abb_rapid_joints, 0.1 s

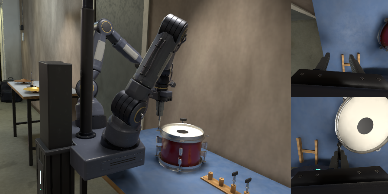R joints -18 26 19 115 -30 56 45, 347 -46 250, 0 0 -100, 21 -98 0, 6. L joints -24 21 -27 107 -13 54 -4, 421 241 252, -1 0 -100, -18 -98 0, 55. Torso joints 594. Base. Camera -455 -999 575, 58 79 -19, 81 -59 6
T_ROB_R: MoveAbsJ [-18.0,25.8,19.2,115.3,-29.9,56.4,44.6], vmax, fine, tool0;
T_ROB_R: g_MoveTo 5.8;
T_ROB_L: MoveAbsJ [-23.7,20.5,-27.4,107.4,-13.4,54.4,-4.4], vmax, fine, tool0;
T_ROB_L: g_MoveTo 55.5;
Set_torso [593.9];
Set_base [0.0,0.0,0.0];

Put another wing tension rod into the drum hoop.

T_ROB_R: MoveAbsJ [-18.1,26.5,18.8,115.7,-30.4,55.4,45.1], vmax, fine, tool0;
T_ROB_R: g_MoveTo 0.4;
Set_base [0.1,0.1,0.0];
